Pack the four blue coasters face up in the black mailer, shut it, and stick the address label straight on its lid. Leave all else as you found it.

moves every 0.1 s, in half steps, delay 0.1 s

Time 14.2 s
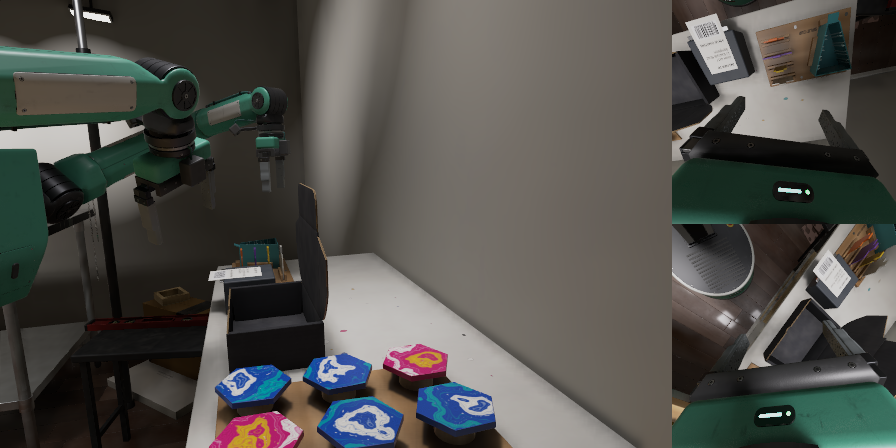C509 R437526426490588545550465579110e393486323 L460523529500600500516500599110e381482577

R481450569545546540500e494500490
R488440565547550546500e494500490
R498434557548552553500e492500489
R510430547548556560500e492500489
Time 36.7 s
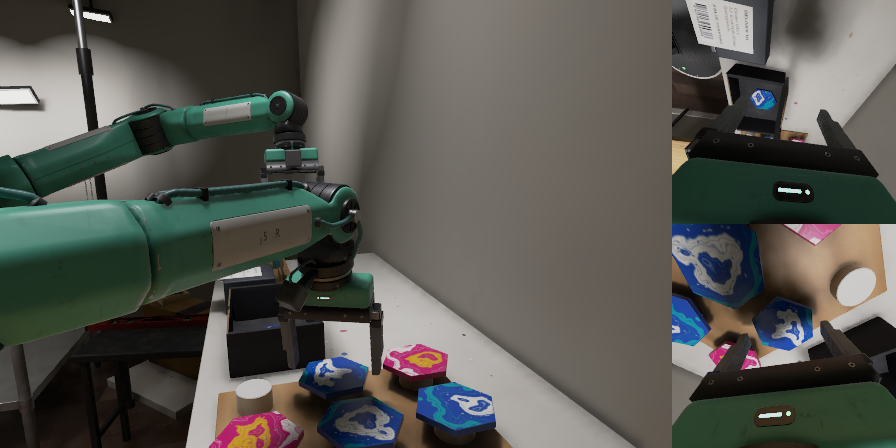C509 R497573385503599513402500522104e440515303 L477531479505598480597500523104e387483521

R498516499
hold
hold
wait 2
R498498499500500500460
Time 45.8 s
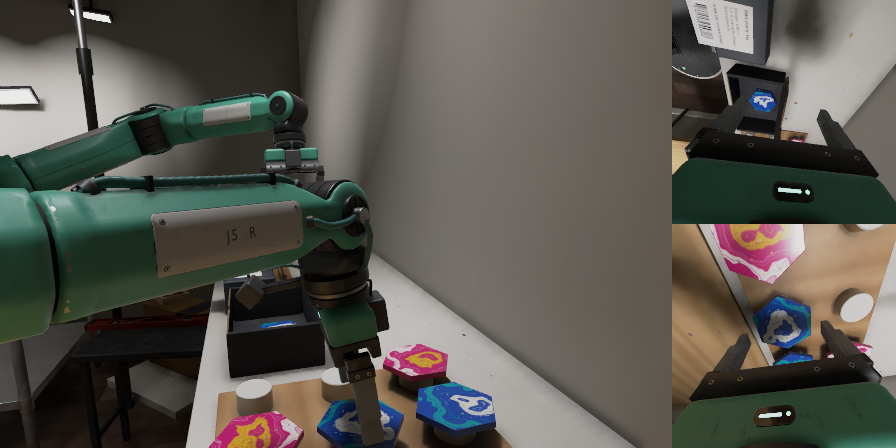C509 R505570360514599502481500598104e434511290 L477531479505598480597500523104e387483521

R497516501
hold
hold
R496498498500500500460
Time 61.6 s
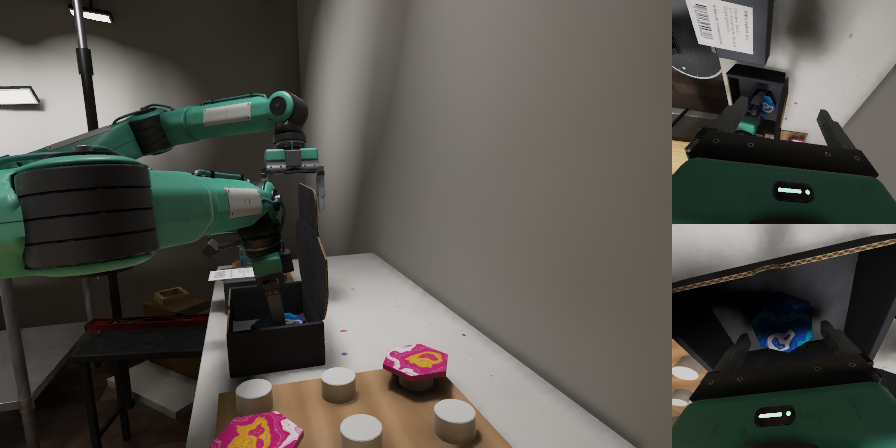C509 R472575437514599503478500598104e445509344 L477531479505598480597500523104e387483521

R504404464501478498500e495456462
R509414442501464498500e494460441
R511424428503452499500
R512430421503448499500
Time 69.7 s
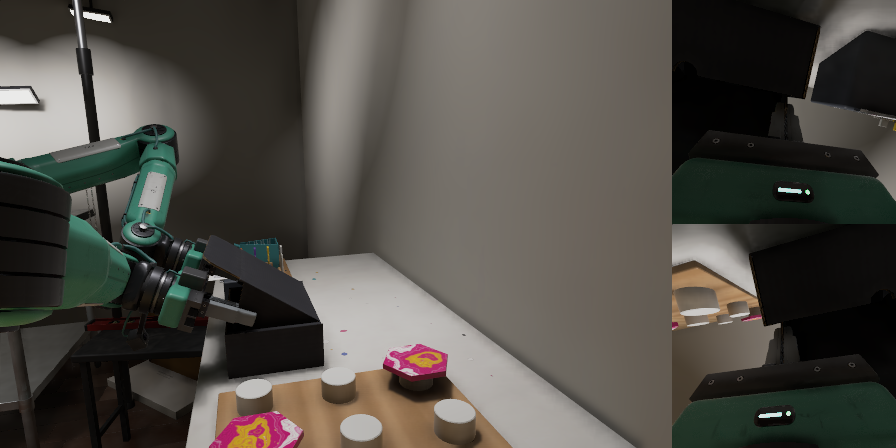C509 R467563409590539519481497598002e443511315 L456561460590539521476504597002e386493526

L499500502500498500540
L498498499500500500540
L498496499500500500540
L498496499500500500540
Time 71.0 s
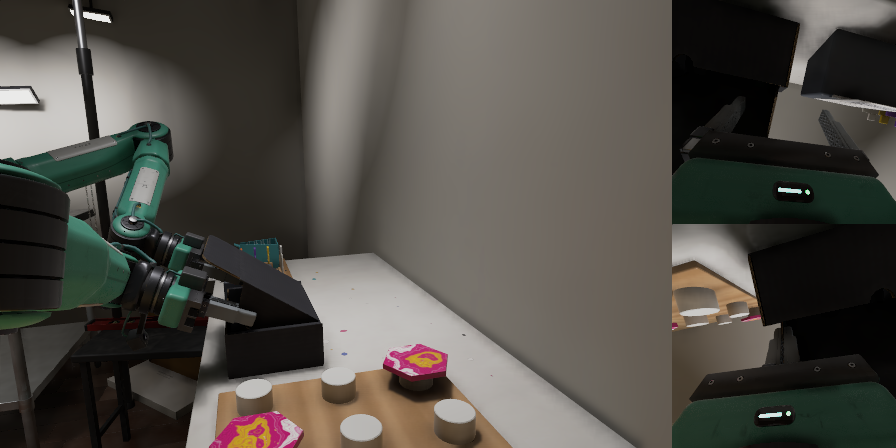C509 R467563409590539520480497598002e443511315 L448558465589541519478503598110e377490533

L495450564491542527500e332508586
L511454546492544525500e376518557
L519462521492540521500e435504523
R501500498 L521470506493536519500e475482501
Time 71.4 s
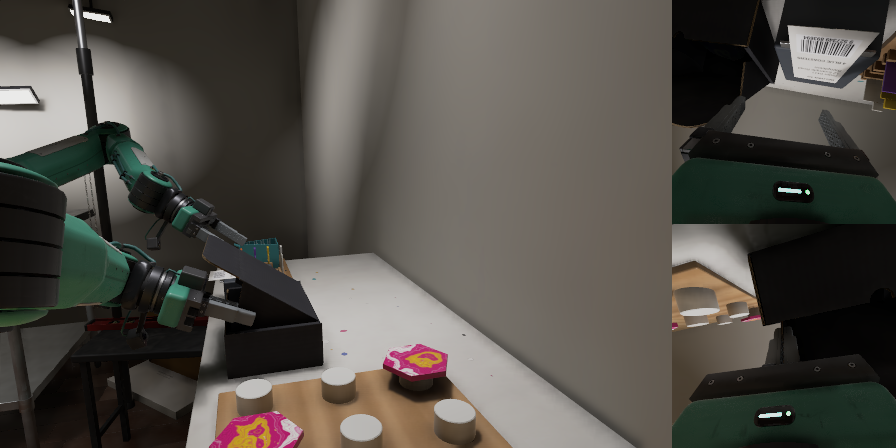C509 R466563409590539519480497598002e443511314 L446547478582557491506508600110e344489550

L524474501495534520500e499480493
R499500497 L525476495495532520500e519500494
L528478489495534520500e535524497
L532476485493540523500e554538495
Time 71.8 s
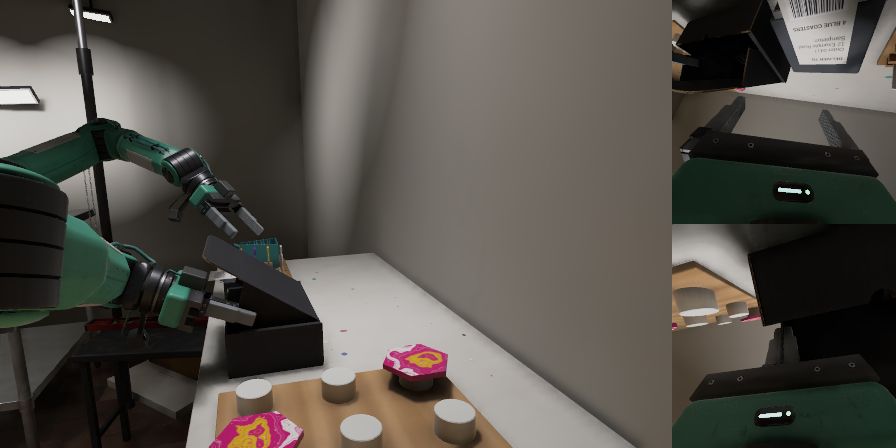C509 R466563409590539520480497598002e443511315 L452541480567567468530515594110e341487550

L535474479491546527500
L537478471491548527500
L540482464491548527500
L542490456491548527500
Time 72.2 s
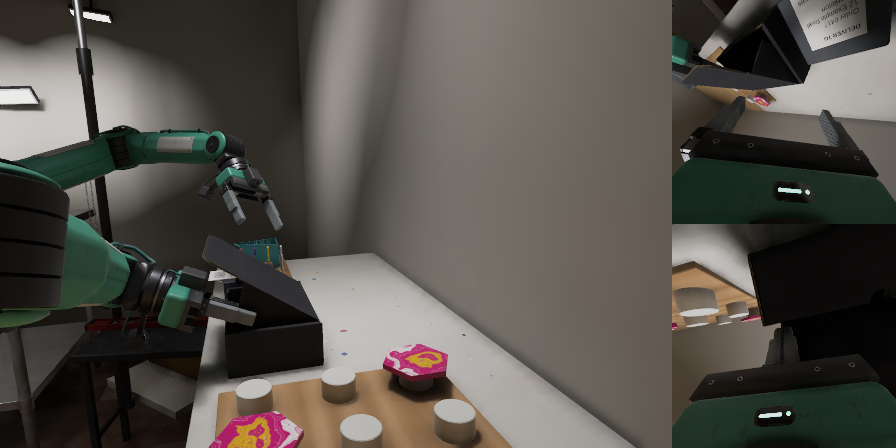C509 R466563409590539520480497598002e443511314 L461536476539575446554529579110e356493547

L541500449491548527500
L541516436491546527500e627524407
L542528425491544527500e629544390
L543536419494544526500e626558368
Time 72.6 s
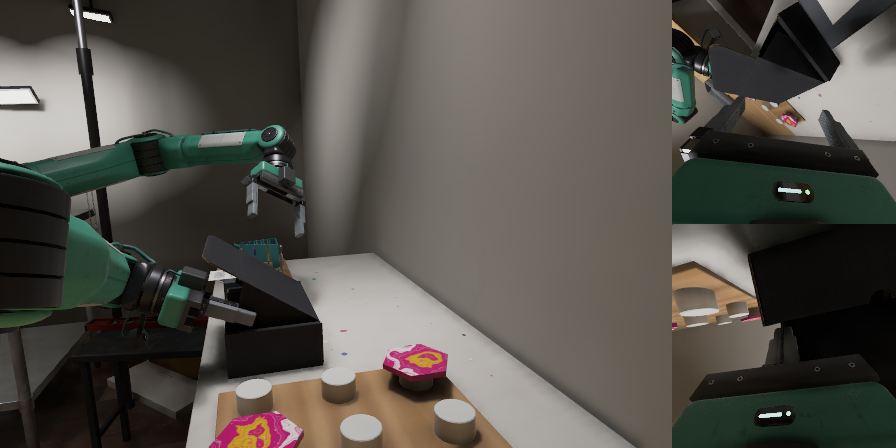C509 R466563409590539520480497598002e443511315 L469536468505575434569545556110e382498532

L540540419495542524500e613554349
L531534433495532520500e590544355
L520530452496522513500e563534377
L513528464497518510500
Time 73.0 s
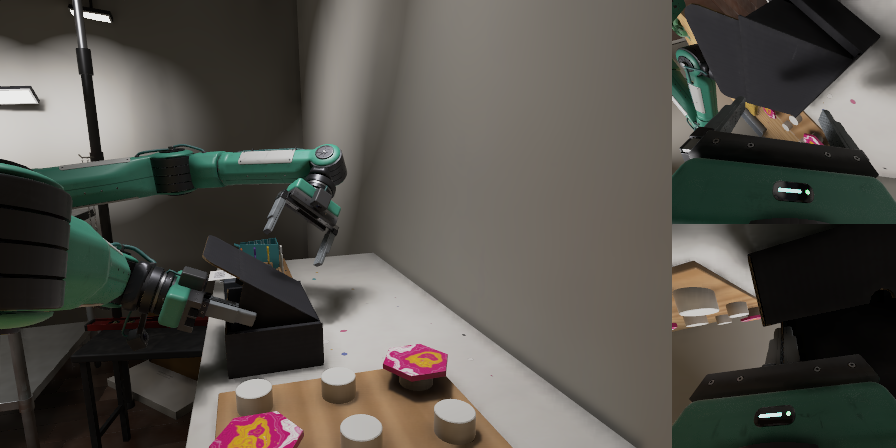C509 R467563409590539520480497598002e443511315 L479545449466567434573563527110e406509502

L509528464498516508500
L497540465499512506500
L484550474
L476544486
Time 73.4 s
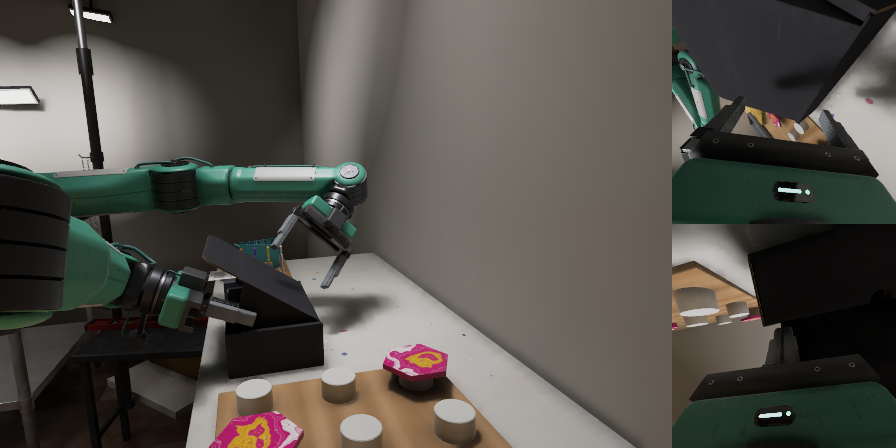C509 R467563409590539520480497598002e443511315 L482553440453563437571569516110e414516480

L474528494500500500500
L482512496
hold
hold
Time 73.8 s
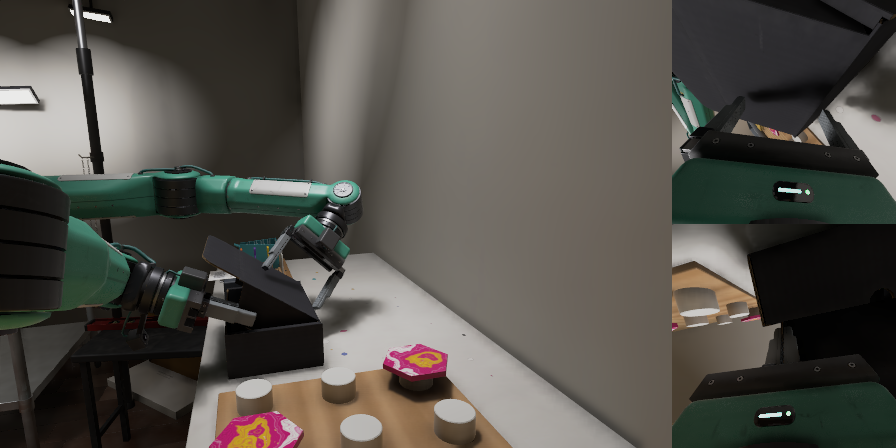C509 R467563409590539520480496598002e443511314 L478560438453562438570569516110e412519488

hold
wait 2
L496498500
L495498502
L495498502
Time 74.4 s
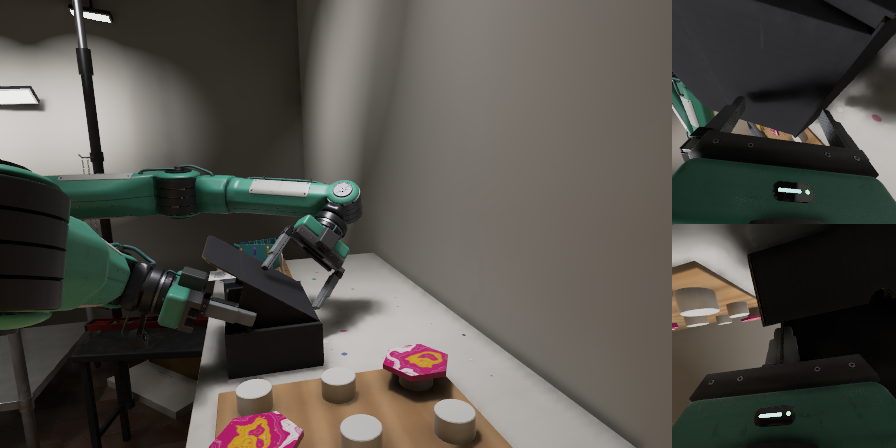C509 R467563409590539520480497598002e443511314 L478560438453562438570569516110e412519488

hold
hold
R497498501500500500540
R497498501500500500540
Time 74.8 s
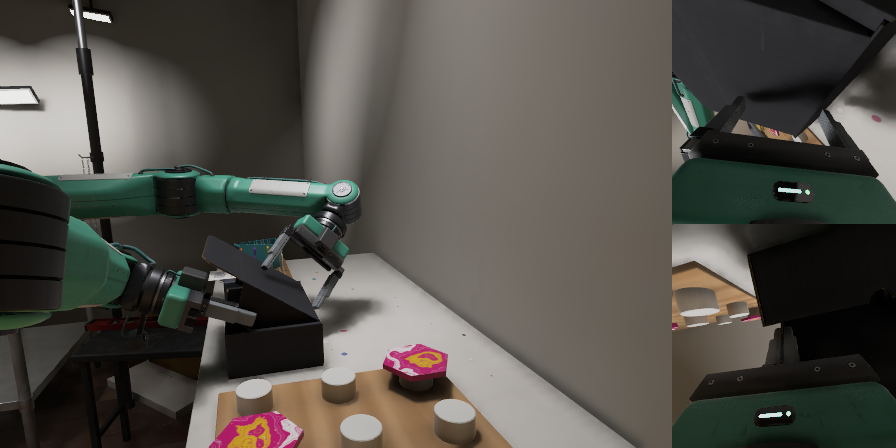C509 R467563409590539520480497598004e443511314 L478560438453563438570569516110e412519489

R497498501502500501540
R498498499502500501524
R498498499500500500500
hold
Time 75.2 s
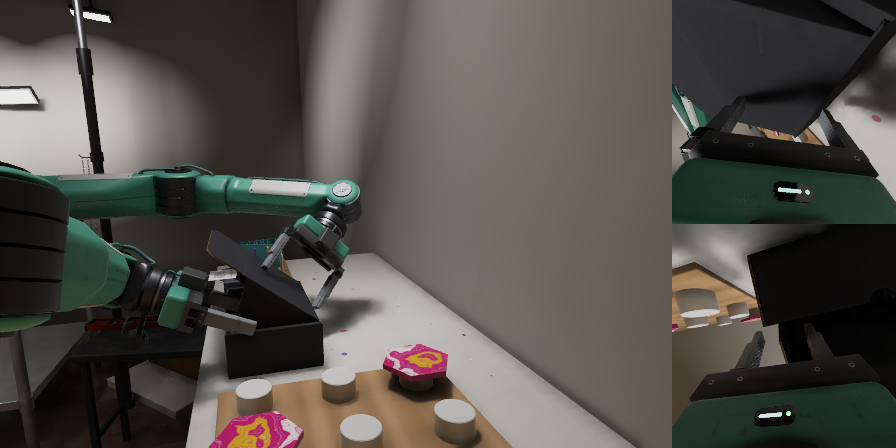C509 R467563409590539520480496598060e443511314 L478560438453562438570569516110e412519489

R487492489
R466482470
R452472449499500506500e485480454
R449464437495500520500
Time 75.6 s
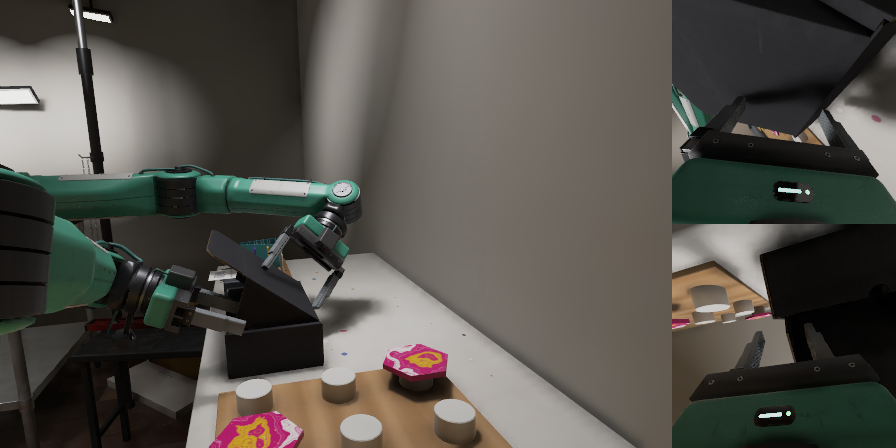C509 R463561406590539520480496598060e442510311 L478560438453562438570569516110e412519489

R454460435491498531500 L494500499502500492500
R463462439490498542500 L492504498505500480500
R470466452488498547500e460454433 L490508497506500470500e479476552
R471470468488498547500e467456454 L489512499506500465500e475472564
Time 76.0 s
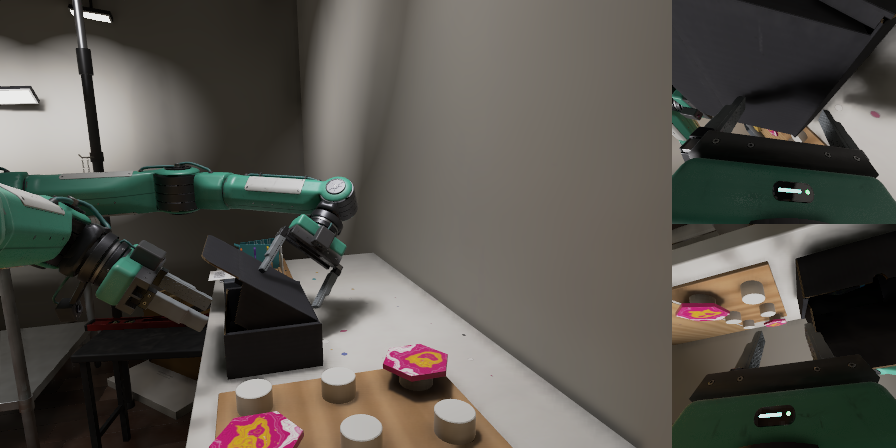C509 R453553391576563517480497598060e435502295 L477560438459568439577562518110e410517493

R471478490489498548500e483466485 L490514502508500462500
R470486516489498548500 L493516501508500462500
R471494544489498548500 L495514502509500464500
R471502568488498547500 L495516502508500466500
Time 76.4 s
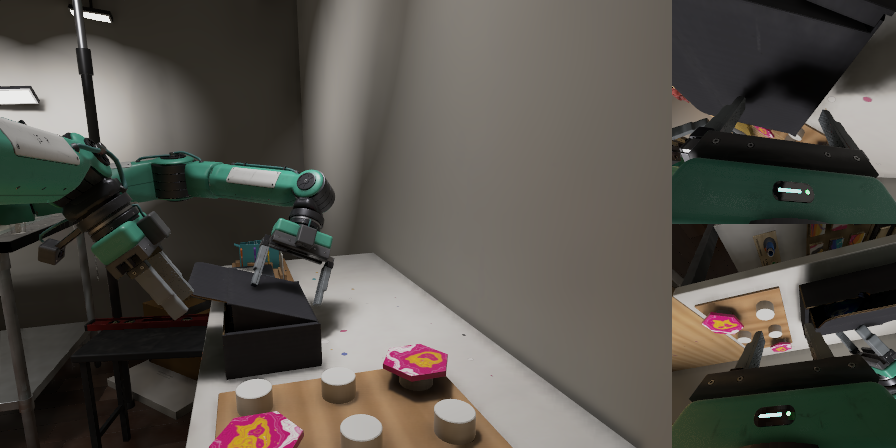C509 R448549389552585513479498598060e431494291 L476563437477579443589540520110e404511507

R469508585488498546500 L496512503505500471500
R469514594488498546500 L497506501504500479500
R470520597491500540500e533512613 L497504501504500488500
R472530596495500529500 L498502499501500494500
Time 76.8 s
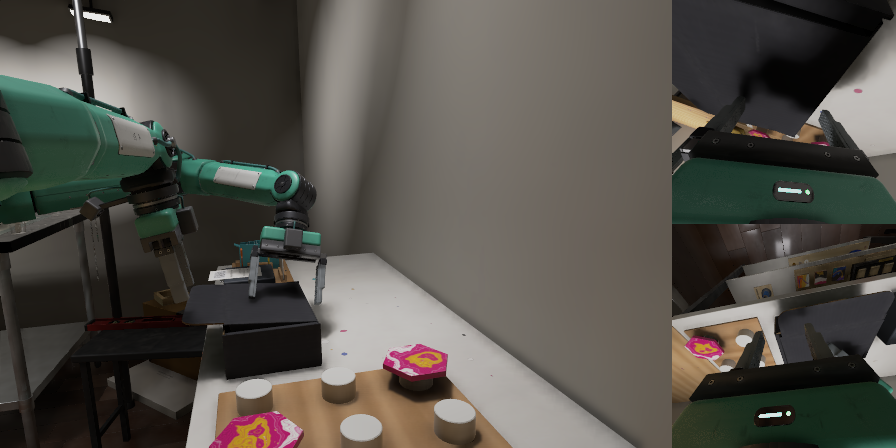C509 R441552409515599503478500598060e439494312 L475565438495585447596519522110e399510514

R476534589496498518500 L496500498
R479530574497498514500
R487520549
R493508519501500503500
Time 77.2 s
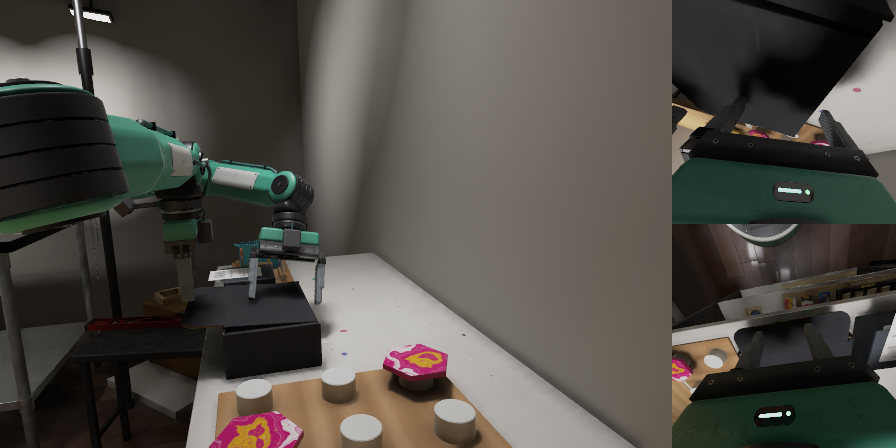C509 R436558426501600500477500597060e443498333 L475566438497585447596518522110e398509515

hold
hold
hold
R496518496
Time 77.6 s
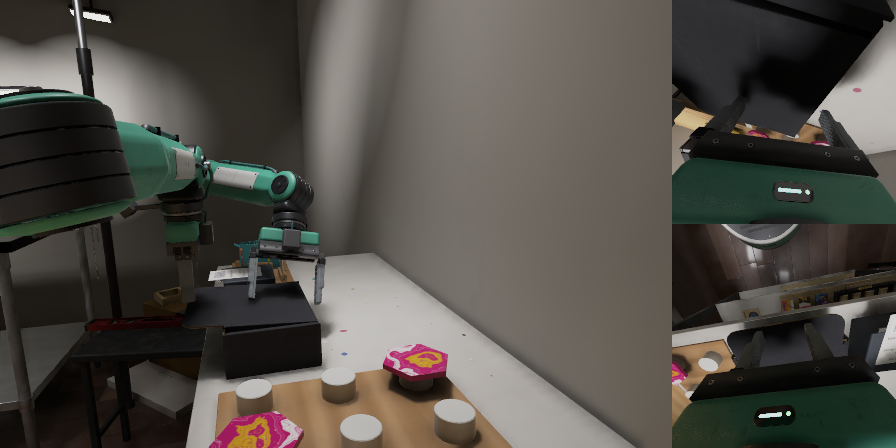C509 R436559429500600500477500597060e444499336 L475566438496585447596518522110e398509515

R492538494
R493544492e503516499
R494540495e503516499
R496538496
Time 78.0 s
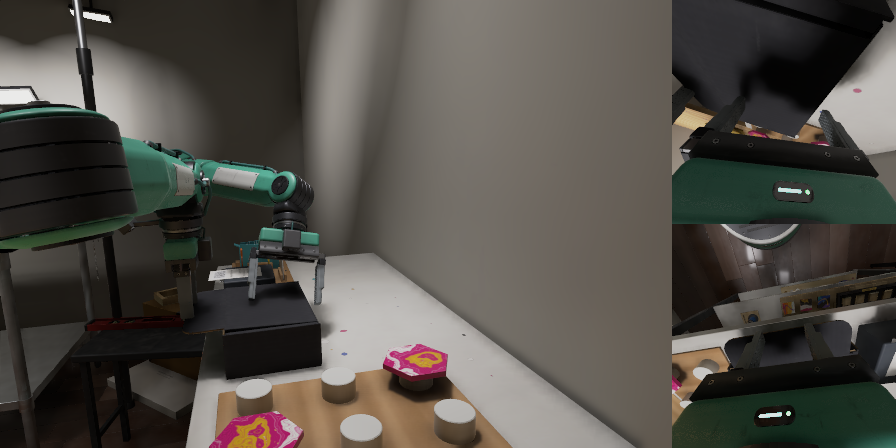C509 R435567428500600500477500597060e444502336 L475566438496585447596518522110e398510515

R499538497
R507538499 L500498500
R513538500
R513536502500500500500
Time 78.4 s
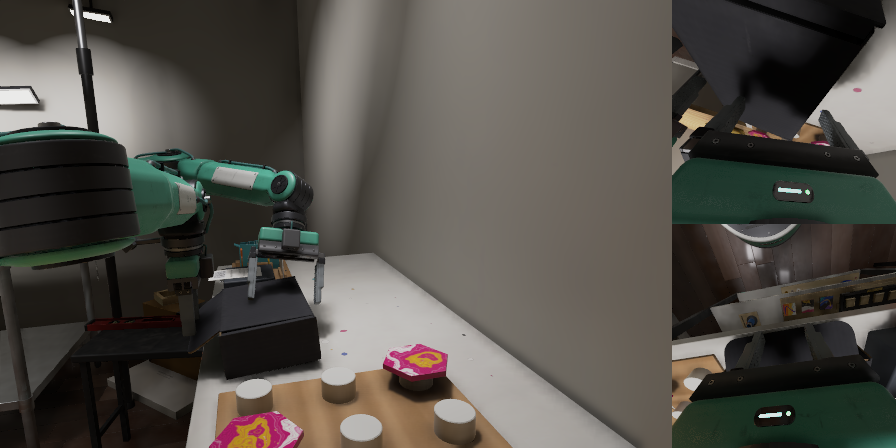C509 R435573428500600500477500597060e445506336 L475566438496585447596518522110e398509515

R511532501
R506526501
R504516500 L496496498501500503500
R503502499 L496492498499500511500
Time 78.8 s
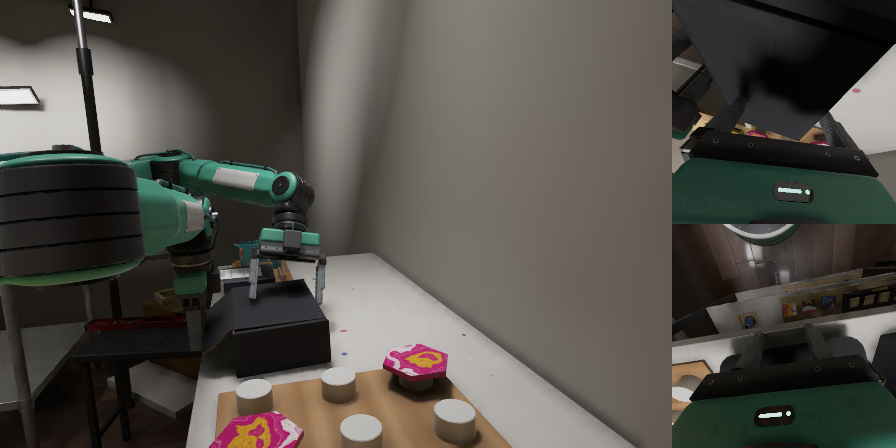C509 R437581428500600500477500597060e445510336 L476566438496585447596518522110e398510515

R503488499 L496488498496500522500e519508471
R508476502 L498488499494500530500e524510461
R513466502 L498486499494502535500e529518450
R517460502 L498484499493502537500e530520444
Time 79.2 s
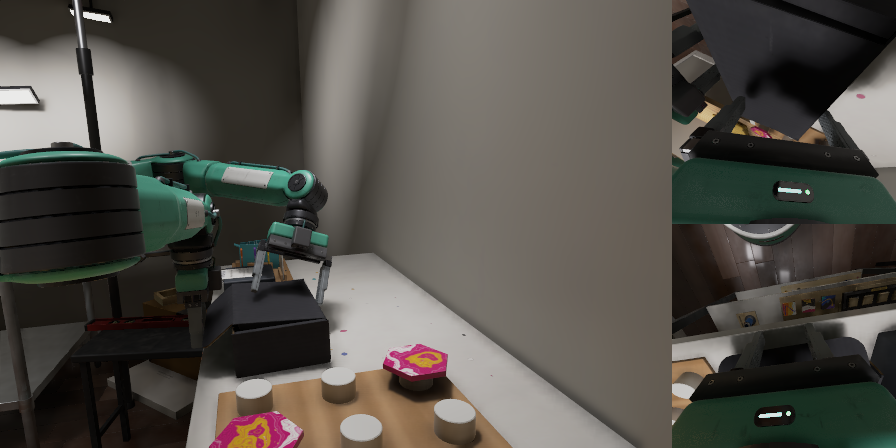C509 R438579428500600500477500597060e445509337 L476564438485582445592532522110e402510510

R521456504 L499484497492500538500e531522437
R521456504 L499486497491500536500
R519460503 L498488499493500532500
R519472503 L498490499496500525500
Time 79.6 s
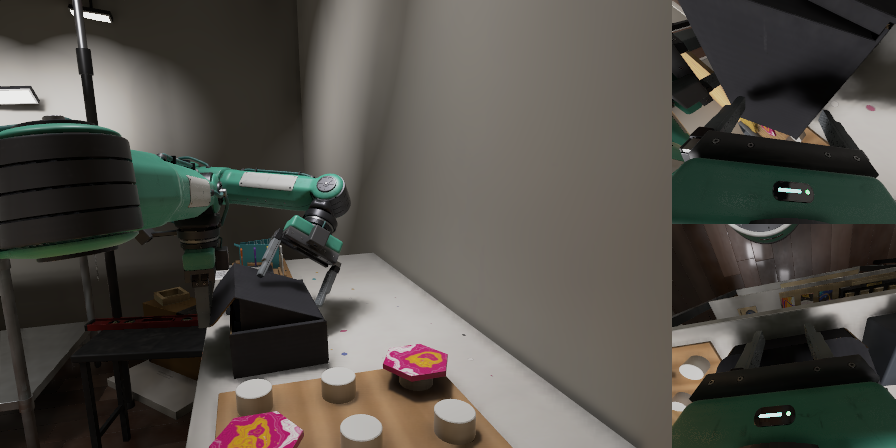C509 R442570429500600500477500597060e445504337 L477561438462570440579558518110e408514499

R521478504 L496490498496500518500
R522486504
R524492505
R524496505
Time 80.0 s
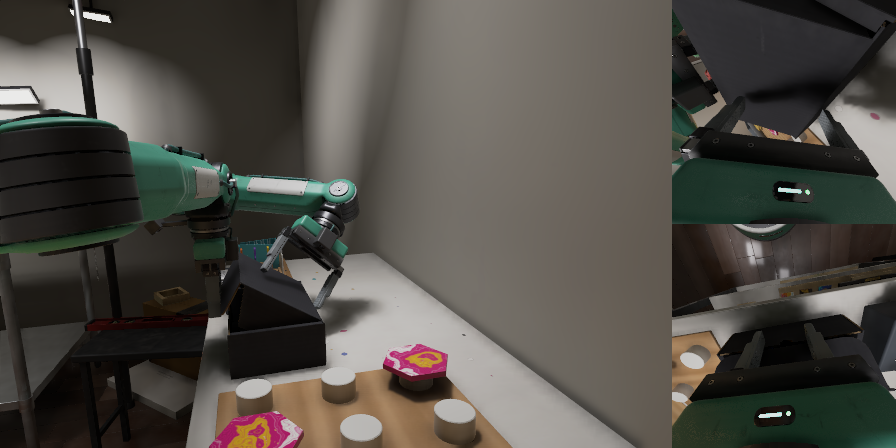C509 R446567430500600500477500597060e445503337 L478560438455565438573566517110e411517491

R520496505 L494498499501500498500
L494500499503500490500
L492504498504502484500
R498496499 L489506499506502479500
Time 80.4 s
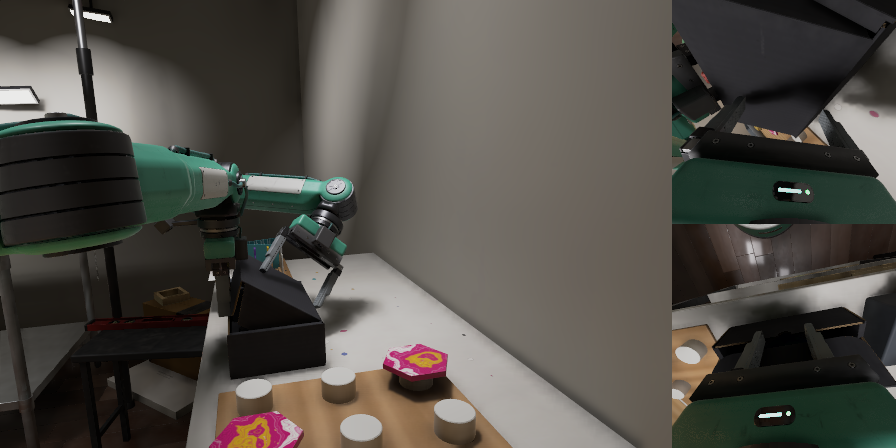C509 R449567431500600500477500597060e445504338 L478560438459567439576563518110e410517494

R496494498 L489510499506500474500e481480542
R492492498e498498499 L490512497506500470500e478480545
R487488498 L492512498507500468500
R476480495501500498500 L494508499507500468500
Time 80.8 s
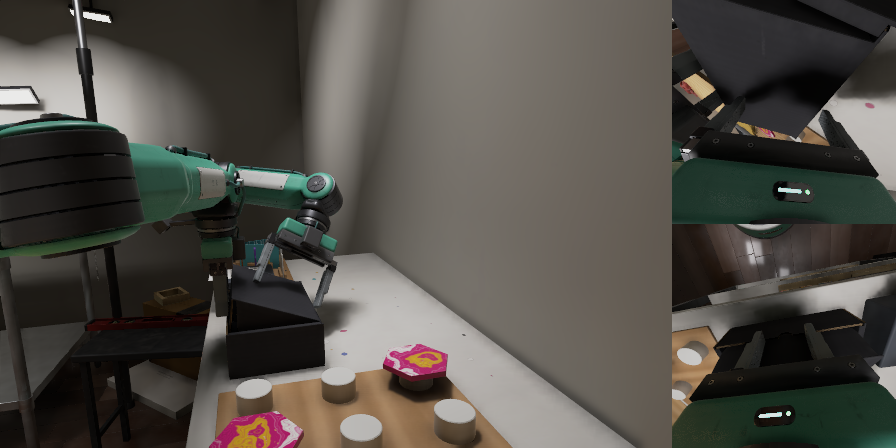C509 R448566430500600500477500597060e445504338 L476563438472577442587546520110e406513503

R464472491 L494512499507500468500
R458456490 L494512499508500470500
R456442489 L496510500507500472500
R466440492 L498510499506500474500e486488520
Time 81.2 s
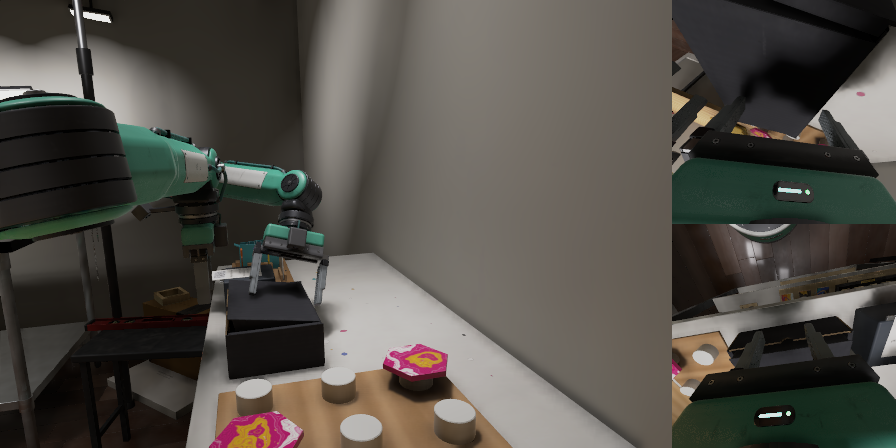C509 R441559429501600500477500597060e444500336 L475565438491584447595524522110e400510512

R477444493 L498508499504500478500
R487458496e494474499 L498504499503502486500
R492472498e496482500
R496486498
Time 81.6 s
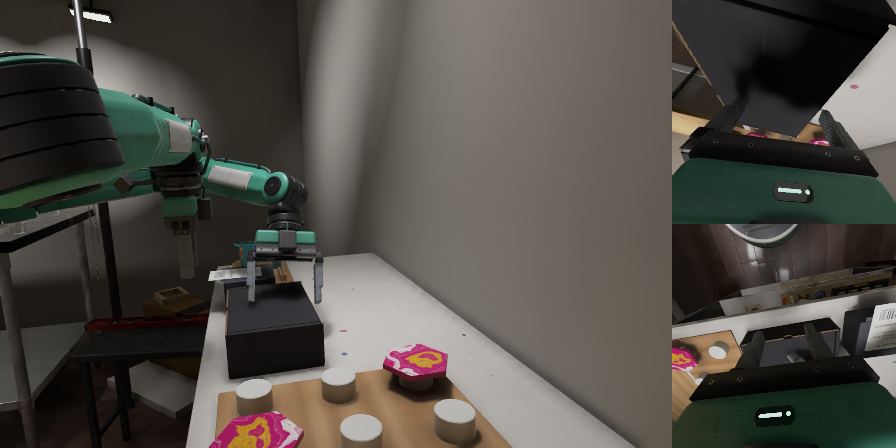C509 R437549428501600500477500597060e442493335 L475566438502586449597511522110e397507516

hold
hold
hold
R498500499500500500476 L498470508
L496440521503500499500
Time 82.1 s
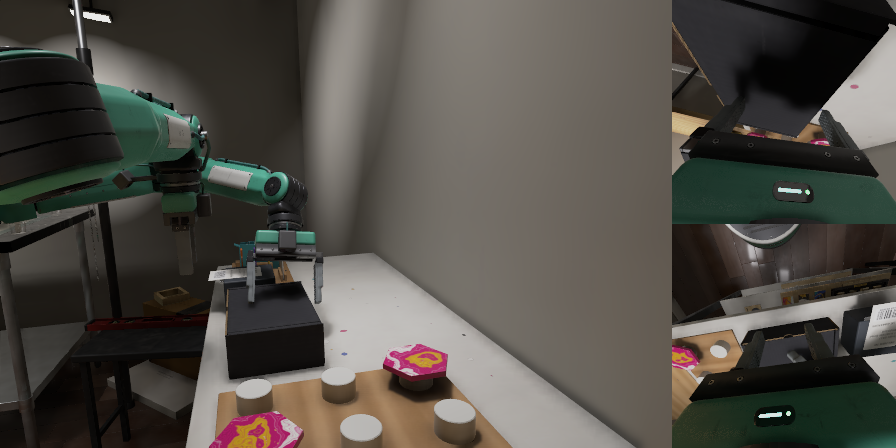C509 R436547428500600500477500597060e442492335 L475566437502586449597511522110e397507517

L479426539505502489500e469456531
L455432554510504480500
L438444567513506473500
L429460572515508470500
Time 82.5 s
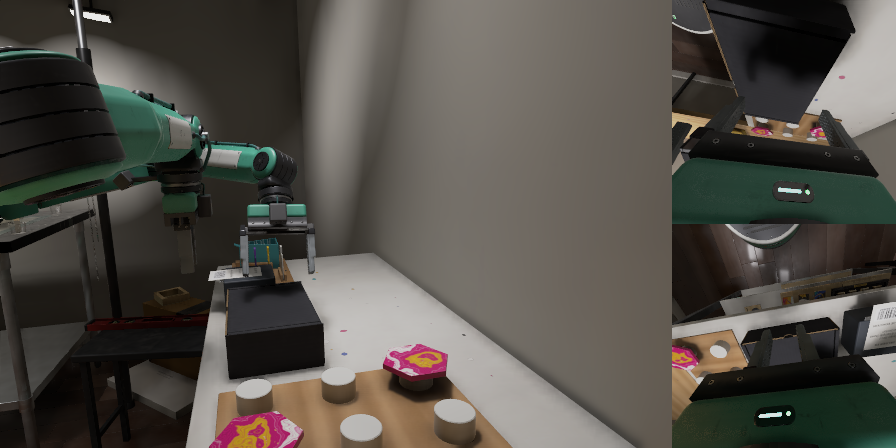C509 R437547428500600500477500597036e442492335 L472555444506587451598505521110e389499524

L429466572518510469500e406474572
R504498500 L427468571518510469500e403478565
R527496504 L423478569520510465500e395492564
R553498511 L423490569521510461500e389508561
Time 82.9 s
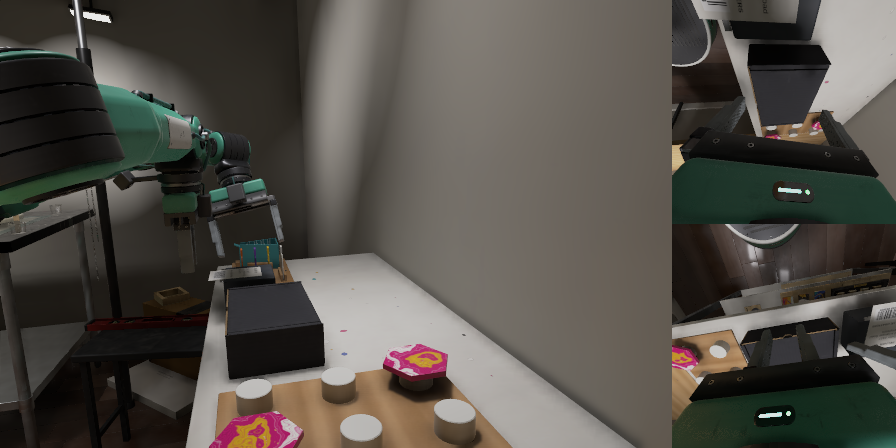C509 R436547428500600500477500597036e442492335 L457546460525589461597479514110e368493541

R569498514 L425506565521510461500e387524557
R575498515 L428518560520512459500e387538549
R577498516 L429532552523512458500
R577498516 L433538545522512460500
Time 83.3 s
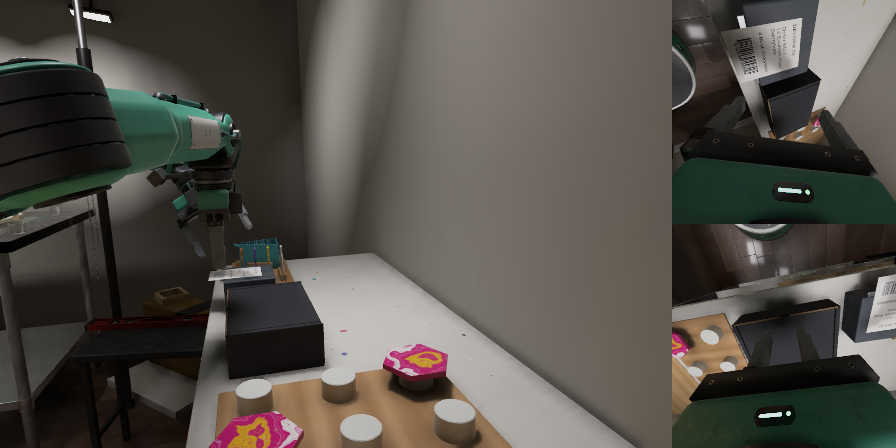C509 R451547431500600500477500597036e443494338 L438546476551582473585447499110e342498553

R572496513 L444536537520510465500
R560498510 L454530531515508470500
R535498506 L472516515509504482500
hold
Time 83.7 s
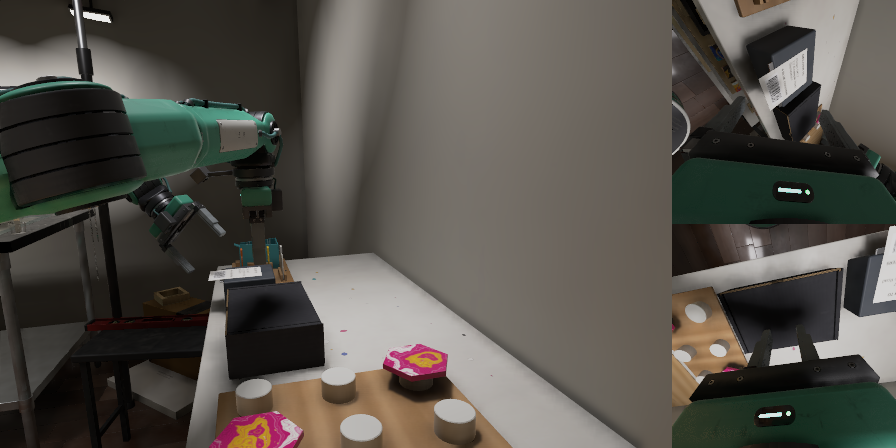C509 R466547435500600500477500597036e443496345 L426554485570568480566427484110e319510558

L499498497
hold
hold
hold
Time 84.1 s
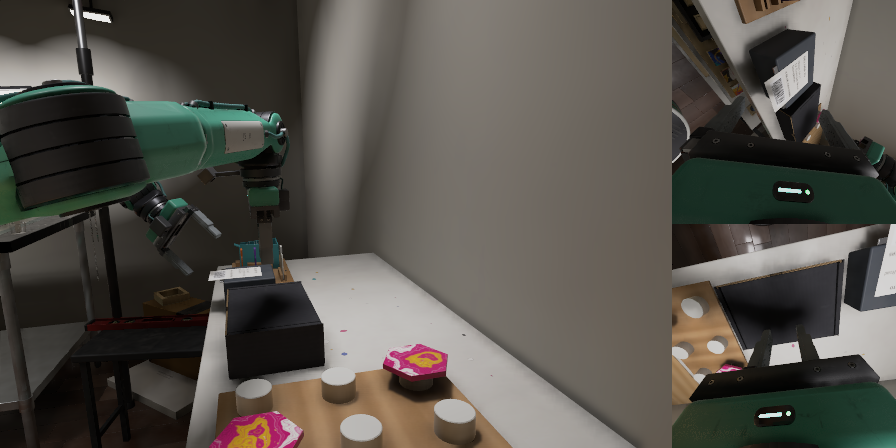C509 R468547435500600500477500597036e443496345 L424555486572567481565426483110e316511558

L499498497
L500498496
hold
hold
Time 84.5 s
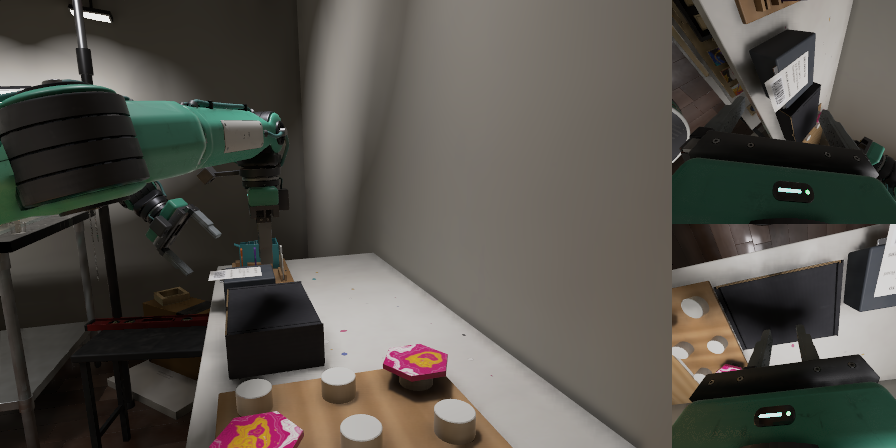C509 R468547435500600500477500597036e443496345 L424555486572567481565426483110e317511558

L499498497
hold
L501504498497500492460
L501516498494500477460
L500522500492500467460
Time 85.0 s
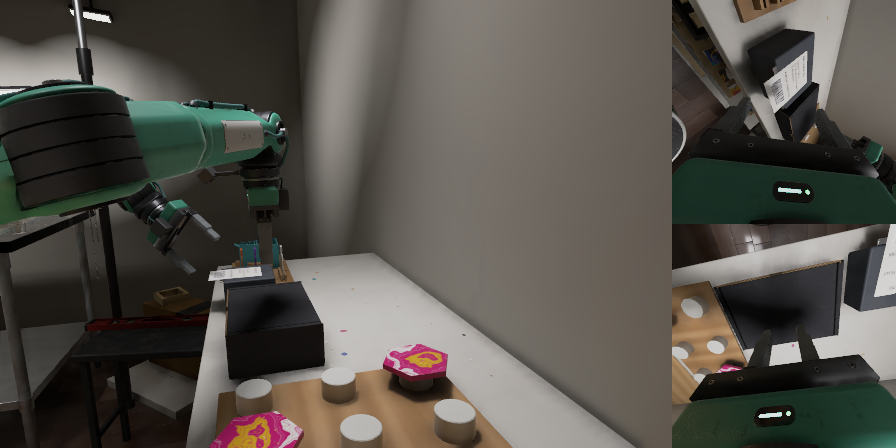C509 R468547435500600500477500597036e443496345 L425555485573565480563424484096e316512558

L498522499491500464460
L499522497490500466460
L500520496492500467481
L502518496493500470500
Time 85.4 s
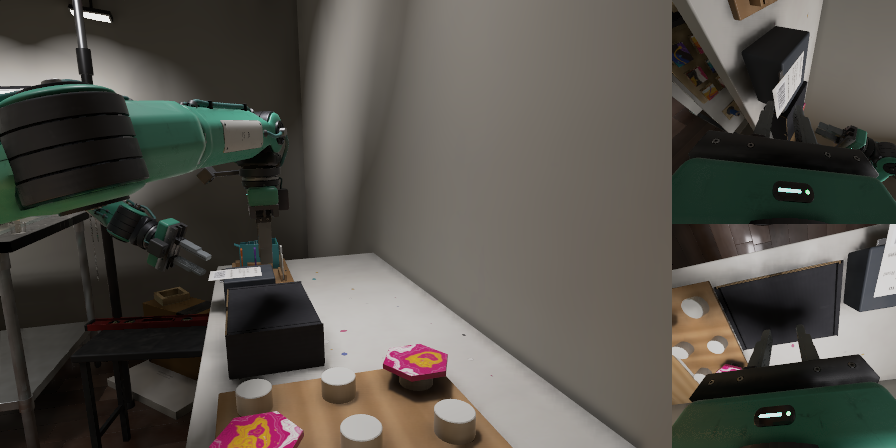C509 R468547435500600500477500597036e443496345 L425561486588540476539408490028e309518558

Re500502504 L509512496493502470500e505530498
L516508495492500467500e519538498
L524506492491500464500e532544498
L528502489490500466500e538542499
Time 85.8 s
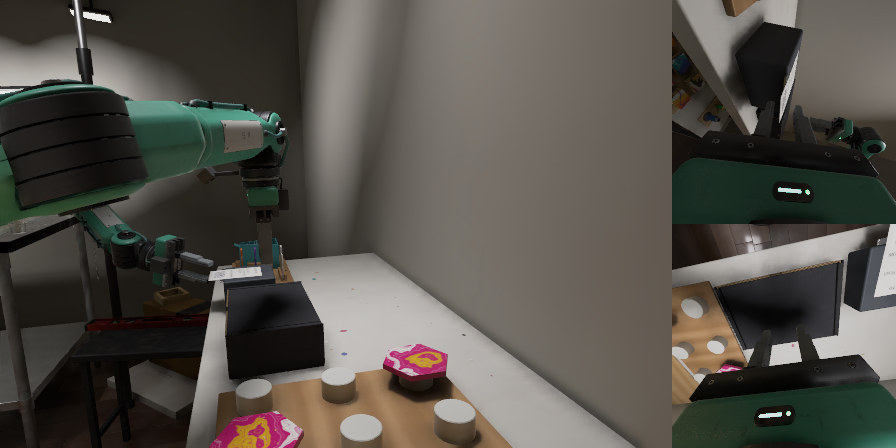C509 R468547435500600500477500597036e443496345 L428565485595517474516401495028e310524558

L518498491493500479500e533526496
L505496494
L497496496501500498500
hold
